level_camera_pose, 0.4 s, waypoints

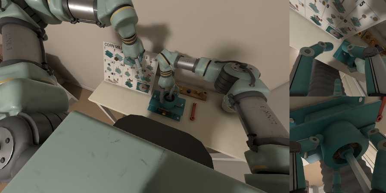R 142 526 329, 17 93 -33, 41 -37 -83, 89, tips 0 -40 146, 54 26 147, -52 26 147. L -39 339 425, 12 95 30, 68 -29 67, 78, tips 0 19 146, 17 -10 147, -90 -52 134. Base. Camera 639, 0 85 53, 100 0 0
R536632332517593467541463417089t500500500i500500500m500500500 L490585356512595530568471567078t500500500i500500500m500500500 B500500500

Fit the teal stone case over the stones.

R535631332517593467541463417063t500487500i508505501m493505501 L490585356512595530568471567079
